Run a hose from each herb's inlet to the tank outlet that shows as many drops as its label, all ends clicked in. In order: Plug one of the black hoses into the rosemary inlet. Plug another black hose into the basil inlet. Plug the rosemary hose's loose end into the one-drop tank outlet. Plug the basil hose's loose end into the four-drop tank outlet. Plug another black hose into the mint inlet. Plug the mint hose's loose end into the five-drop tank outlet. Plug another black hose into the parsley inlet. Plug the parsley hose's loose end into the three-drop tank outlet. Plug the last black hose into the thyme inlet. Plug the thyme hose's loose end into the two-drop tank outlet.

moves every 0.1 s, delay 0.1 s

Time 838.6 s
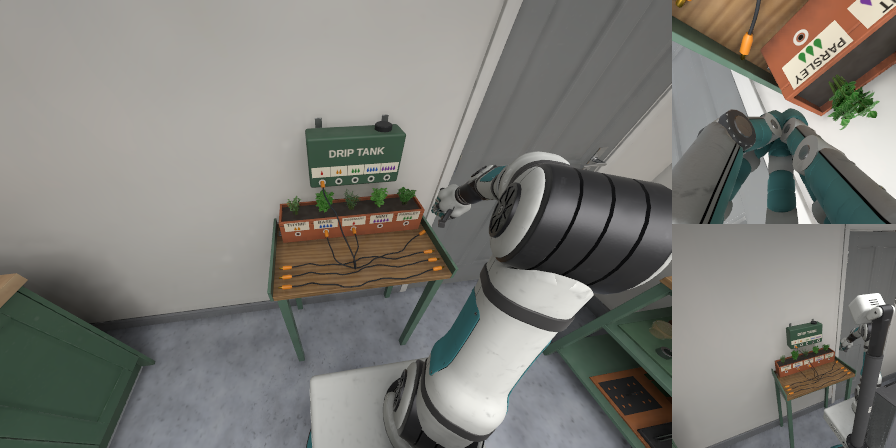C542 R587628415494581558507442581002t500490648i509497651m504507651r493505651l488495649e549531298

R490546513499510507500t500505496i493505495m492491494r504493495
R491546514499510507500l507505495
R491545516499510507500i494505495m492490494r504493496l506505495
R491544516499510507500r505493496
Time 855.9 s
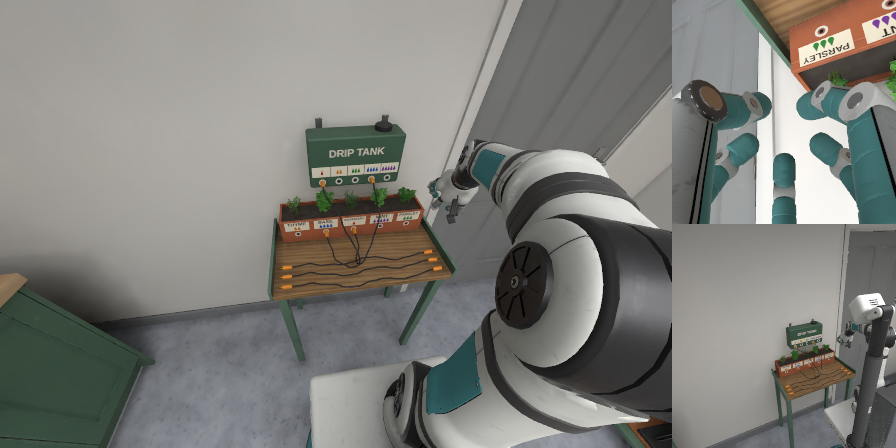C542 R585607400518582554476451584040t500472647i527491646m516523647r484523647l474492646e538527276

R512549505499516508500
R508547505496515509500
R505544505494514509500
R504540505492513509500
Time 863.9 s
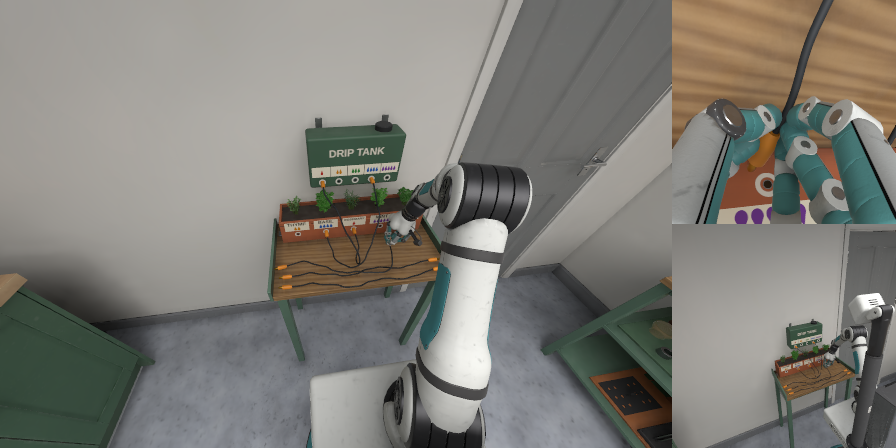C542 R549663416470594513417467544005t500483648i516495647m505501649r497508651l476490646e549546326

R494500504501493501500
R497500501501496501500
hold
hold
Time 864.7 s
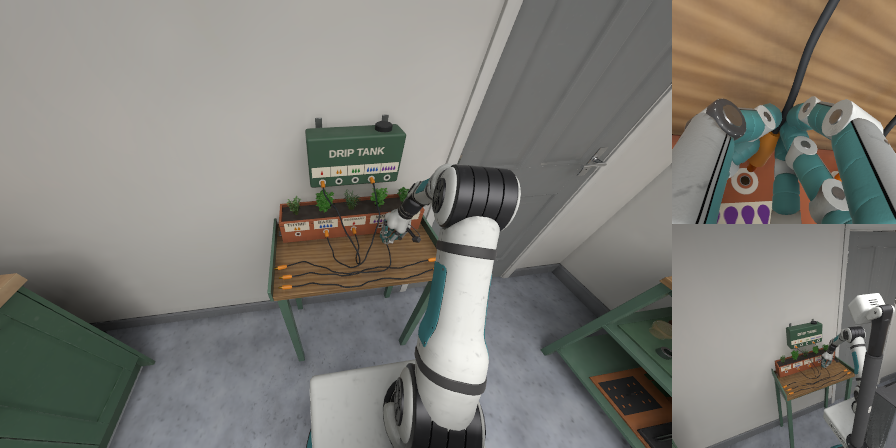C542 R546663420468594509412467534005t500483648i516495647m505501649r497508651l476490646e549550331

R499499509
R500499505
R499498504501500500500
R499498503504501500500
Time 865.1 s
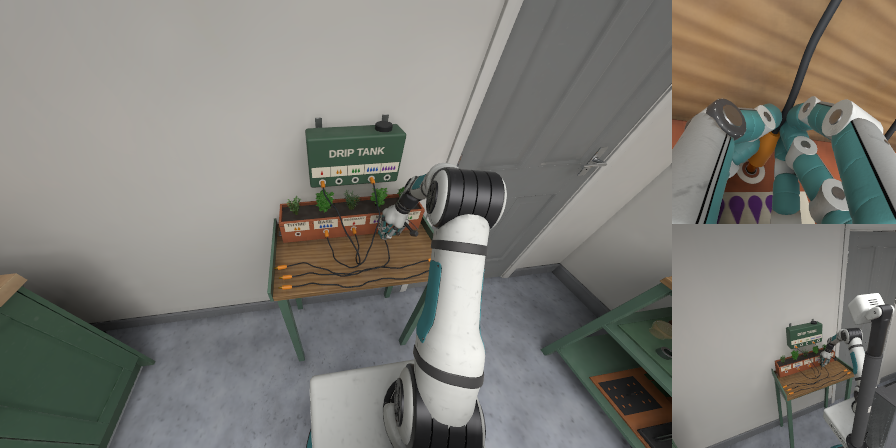C542 R546663424468594508412467534005t500483648i516495647m505501649r497508651l476490646e549552333

R500498503507502501500
R501497502505502501500
Rt500508496i491502496m492496496r505489494l505504498
Ri490503496m492495496r506488494l506504498
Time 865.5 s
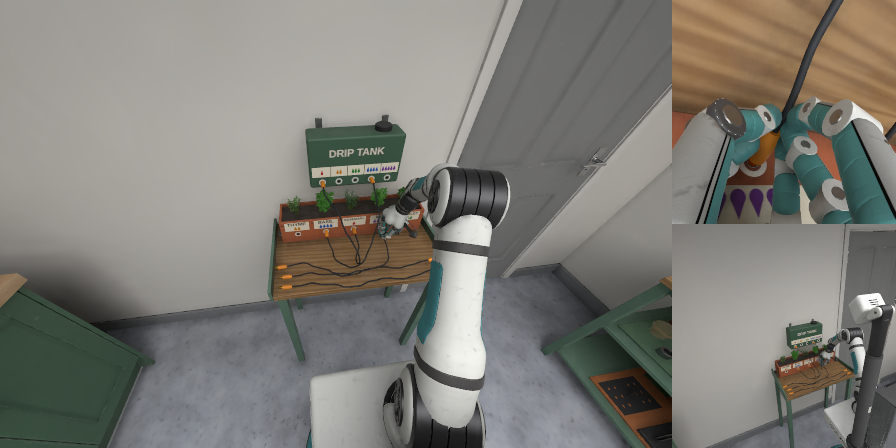C542 R546663425467593514413464534004t500483648i516495647m505501649r497508651l476490646e549550332

Rt500509496i489503495m491494495r507487493
Rt500510495i488503494m490493494r507486492l507505497
hold
Rr507485492
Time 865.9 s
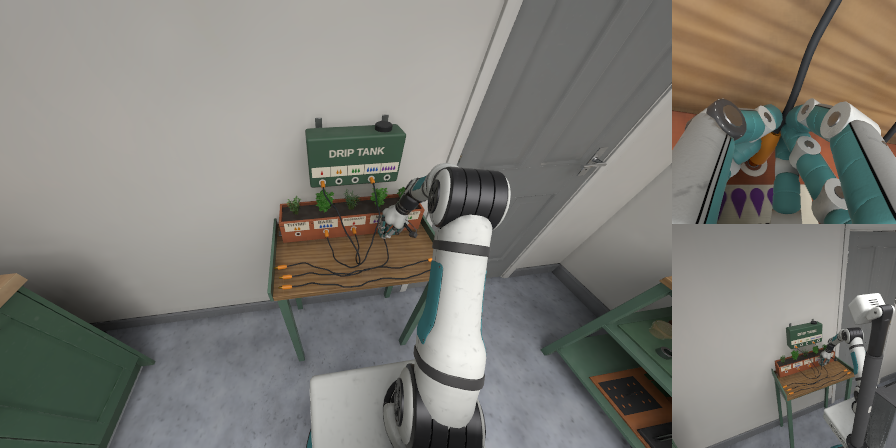C542 R546663425467593514413464534004t500484648i515496647m505502649r497509651l477490646e549550332

R500498501503501500500t500511495i488503493m489490493r508484491l508505496
R500498502509503501500t500511494i486504492m488489491r509482489l509505495
R500497504515504502500t500512494l510505495
R500498505517505503500
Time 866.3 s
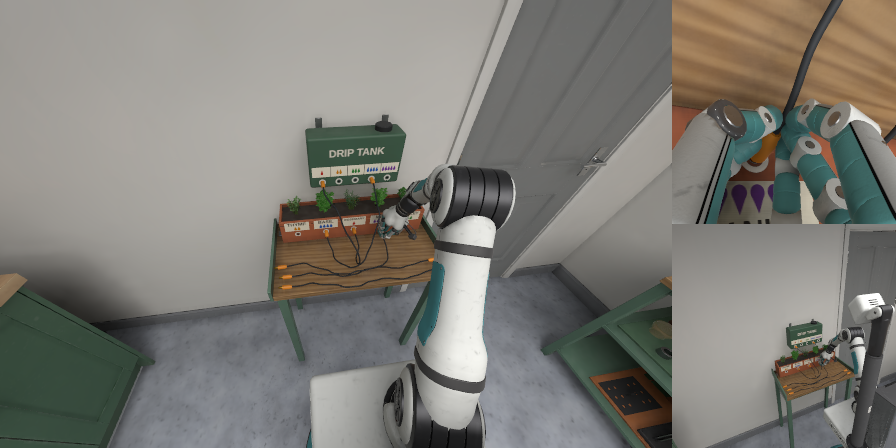C542 R545663426466591525414459532004t500484648i514496647m505502649r497509651l479490645e549547328

R500497507518506502500
R500497510517506502500l507507496
R500496513515505501500
R500497514509503501500
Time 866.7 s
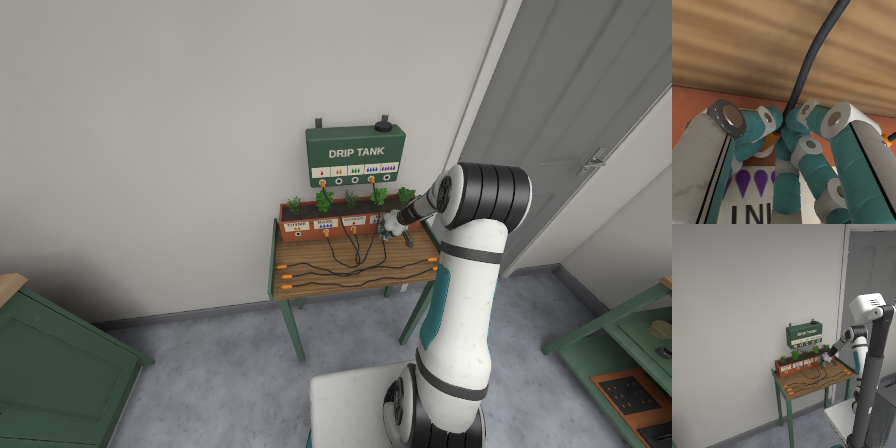C542 R545663428467582547418450529004t500484648i515496647m506502649r498508651l482488644e549544325

R499495515505501500500
R499495516t500510495i488503494m489492493r507485492l502506498
Rt500509496i490503495m490494495r505487494l500505500
Rt500511495i489504494m490494494r506487493l501505499
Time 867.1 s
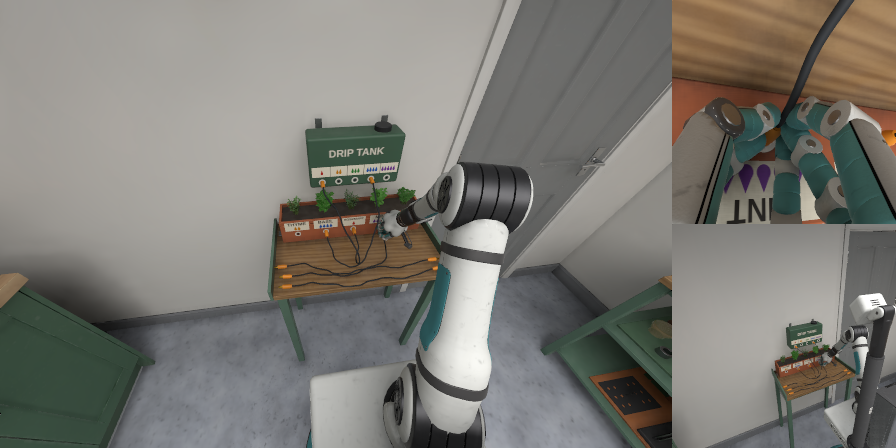C542 R545662430467581549418449528007t500479649i516494648m507500649r498507650l483494643e549544325

Rt500514493i487505493m488493493r508486492l501502500
Rt500516492i486505492m487491492r508485491l503501499
Rt500517492i484506491m486491492r509485490l504501498
R500499509
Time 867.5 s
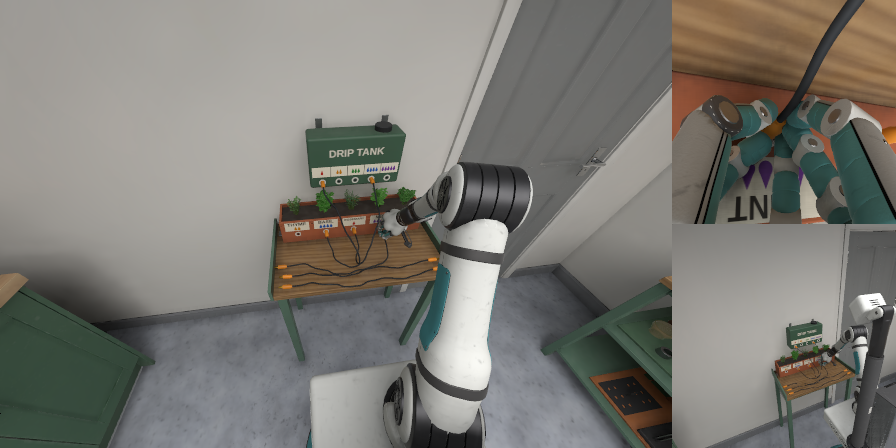C542 R545662430467581549418449528007t500479649i516494648m507500649r498506650l484495643e549544325

R500499504
R500499500
R500499498
R501499498t500516492i486505492m488490492r509485491l502501499
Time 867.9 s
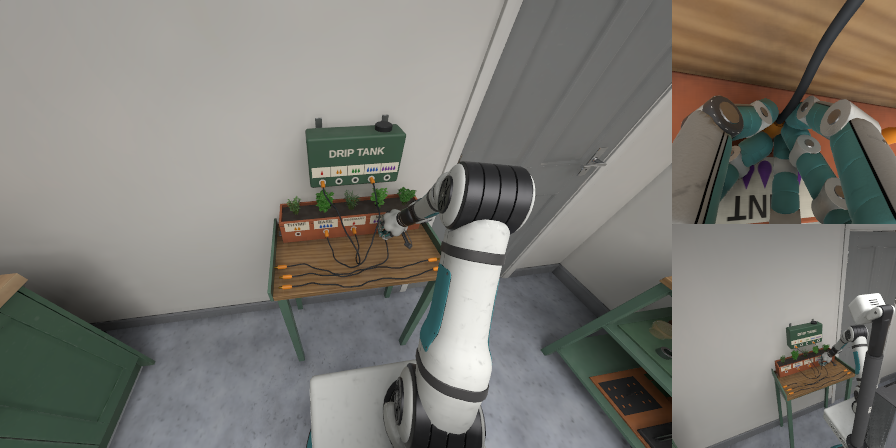C542 R545662429467580550418449527006t500480649i515495647m506500649r497507650l484495642e548543323

R501498498t500510494i493503495m494498496r503493494l499499501
R501497498t500499497i504499498m505512500r493507498l493497503
R502495495t500493497i511497499m511521498r486518499l490496504
R504492492t500492498i512496500m513524500r488515497l490497504
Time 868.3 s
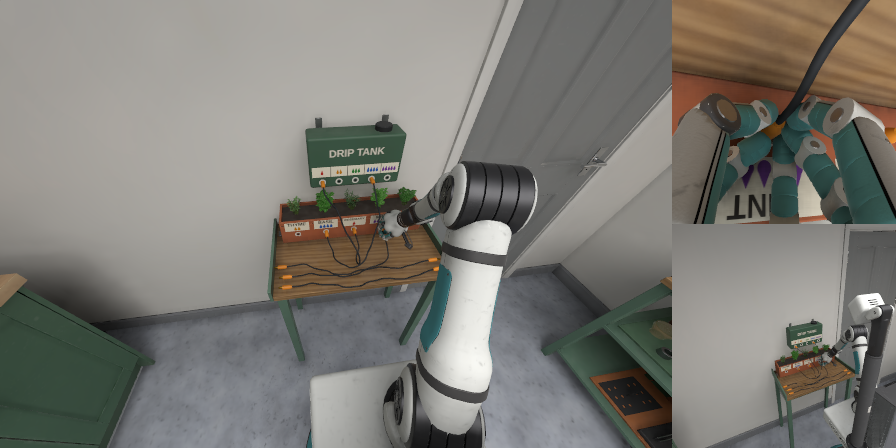C542 R545661428467580551418449527014t500478647i518494646m508507648r492511649l479493645e549543322

R506487488i511496501m509516499l494498502
R508485484500499500500t500497500i505498501
R509490475502496498500i501500500
R511496466504492496500
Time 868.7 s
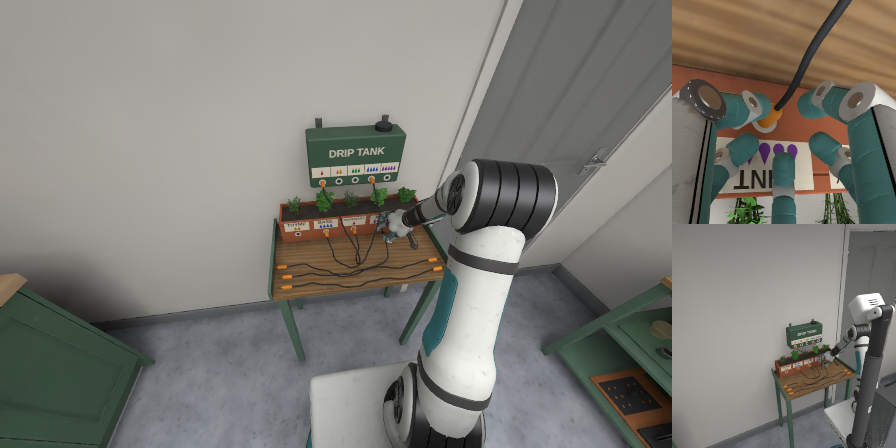C542 R549656420467579551417450524040t500472646i528491647m516522647r483522647l474491647e549538315

R512498456505490494500
R510498450505489493500
R505498447505488493500
R499498447504487492500
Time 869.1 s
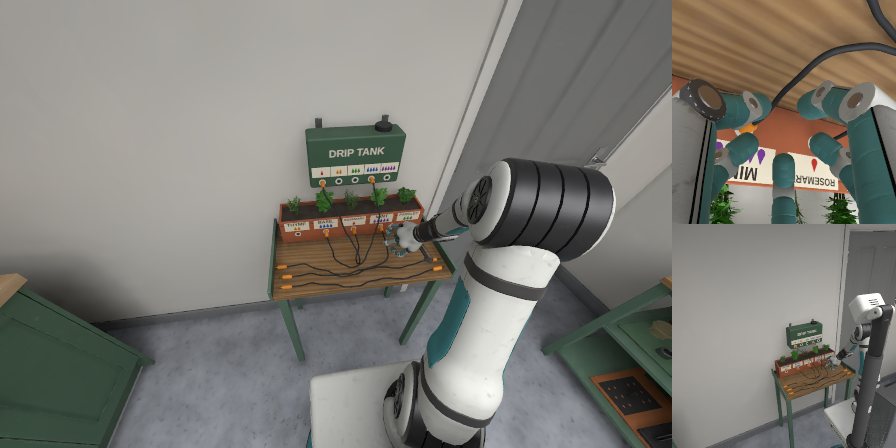C542 R552655399466579552410457506040t500472646i527491647m517523647r483523647l473491647e548532302

R492496448502488492500
R484495451499488493500
R474495456494488494500
R466494462491488494500
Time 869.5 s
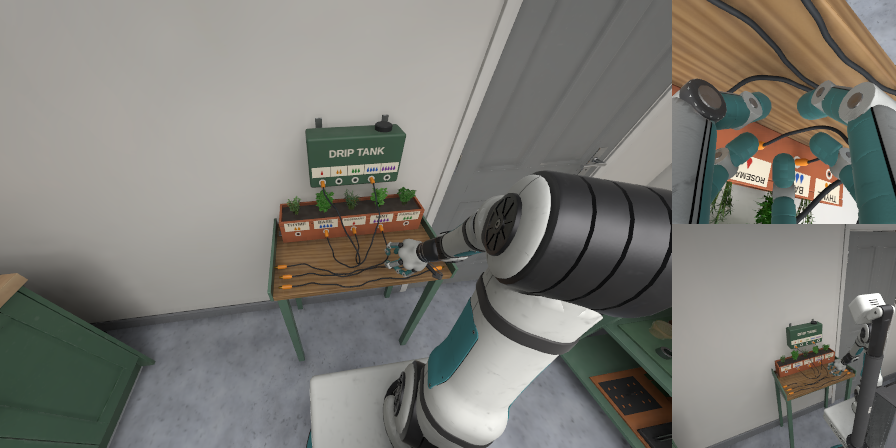C542 R545654378466583545406467489040t500472646i527491647m517523647r483523647l473491647e541527285

R459493469490487494500
R455493474491487494500
R452493480493487494500
R450493485495487494500
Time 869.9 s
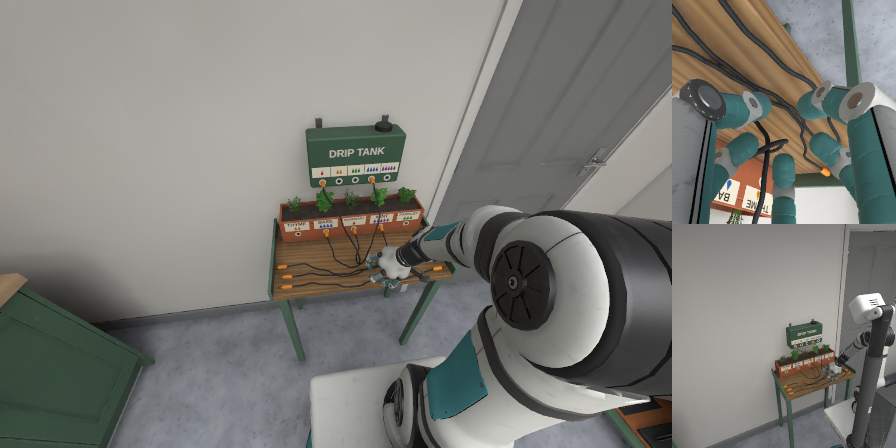C542 R526651366468591527407474475040t500472646i527492647m517523647r483523647l473491647e537526273

R448493489498487495500
R447493492500487496500
R447493494501488497500
R447495496502488497500
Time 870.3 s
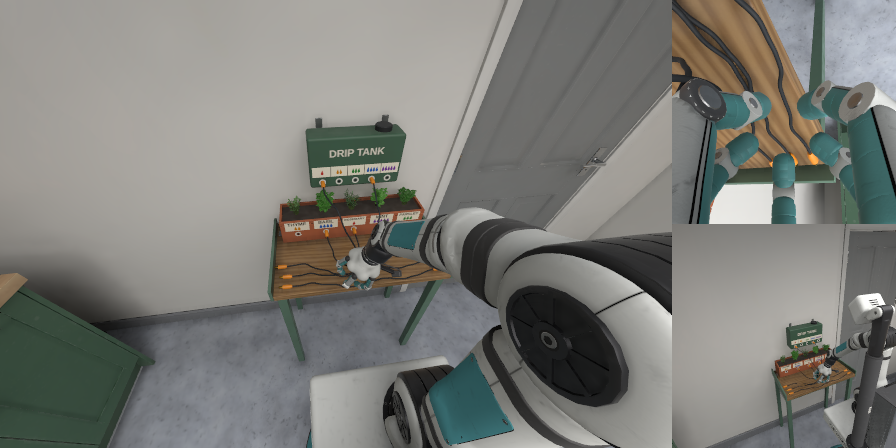C542 R503649361471593520411482458040t500472646i527492647m517523647r483523647l473491647e537526271

R447496499502487497500
R447497501502487497500
R446499505502488497500
R447502509501488497500
